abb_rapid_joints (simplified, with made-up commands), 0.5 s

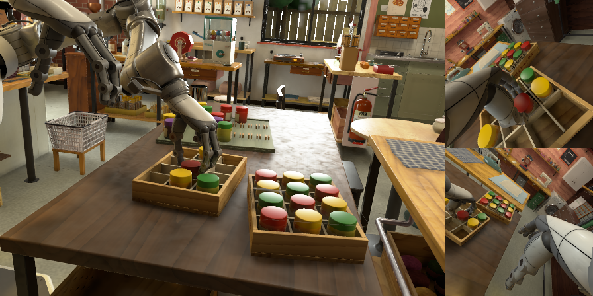R joints 75 73 -35 97 -104 94 -142, 617 -293 253, 0 0 -100, 100 0 0, 104, tips 9 -10 133, 25 112 135, 6 113 135, -11 113 131. L joints 105 34 -102 93 68 -49 79, 736 -49 66, 0 -2 -100, -96 28 0, 44, tips 13 -19 134, 26 -80 136, 7 -78 135, -11 -46 60. Torso joints 580. Base. Camera 938 -800 365, -17 93 -32, 98 20 6
T_ROB_R: MoveAbsJ [75.4,72.8,-34.7,97.3,-103.7,94.1,-142.4], v10, fine, tool0;
T_ROB_R: g_MoveTo 103.7;
T_ROB_R: Set_thumb [8.8,-10.0,133.1];
T_ROB_R: Set_index [24.9,112.3,134.9];
T_ROB_R: Set_middle [6.5,112.7,135.3];
T_ROB_R: Set_ring [-11.4,113.1,131.3];
T_ROB_L: MoveAbsJ [104.5,34.0,-102.1,92.6,68.3,-49.2,79.0], v10, fine, tool0;
T_ROB_L: g_MoveTo 43.6;
T_ROB_L: Set_thumb [13.4,-19.2,134.1];
T_ROB_L: Set_index [25.9,-80.1,135.6];
T_ROB_L: Set_middle [6.7,-77.9,135.0];
T_ROB_L: Set_ring [-10.6,-46.2,60.4];
Set_torso [579.7];
Set_base [0.0,0.0,0.0];

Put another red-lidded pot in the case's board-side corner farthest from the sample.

T_ROB_R: Set_thumb [8.8,-9.9,133.1];
T_ROB_R: Set_index [24.9,112.2,134.9];
T_ROB_R: Set_ring [-11.4,113.0,131.4];
T_ROB_L: MoveAbsJ [105.1,34.3,-101.6,92.7,69.3,-49.7,78.3], v20, fine, tool0;
T_ROB_L: g_MoveTo 51.2;
T_ROB_L: Set_thumb [13.1,-16.6,134.1];
T_ROB_L: Set_index [25.9,-85.3,135.5];
T_ROB_L: Set_middle [6.7,-84.3,134.9];
T_ROB_L: Set_ring [-10.6,-43.9,70.1];
